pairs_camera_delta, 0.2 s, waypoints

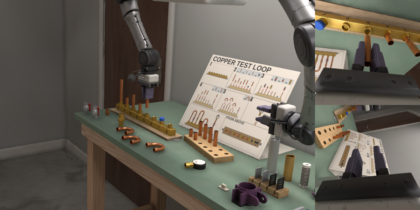R 338 28 1310, -57 -23 79, 4 -97 -26, 27. L -45 -43 1854, -4 96 26, -57 -24 79, 14. Base. Camera 586, 5 -96 -26

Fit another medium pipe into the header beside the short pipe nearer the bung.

R: position x=+0 y=+0 z=+0 | L: position x=+0 y=+3 z=+1 grip=-14 | base forward=+0 left=+0 turn_left=+0.0
